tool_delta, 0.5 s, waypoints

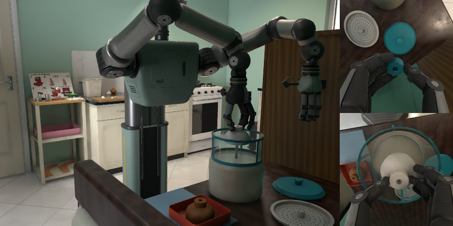R 244 238 1034, 0 100 0, 85 0 52, 32, tips 0 -20 146, 23 40 146, 0 30 146, -23 40 146. L 503 201 1046, 0 100 -1, 20 0 98, 27, tips 0 21 145, 23 -14 145, 0 -24 147, -23 -14 145. Base. Camera 1252, 0 18 98, 100 0 0

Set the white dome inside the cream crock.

R500500556500500500485t500509498i500500500m500487497r500500500 L500500500500500500485t500493498i500500500m500512496r500500500 B500500500
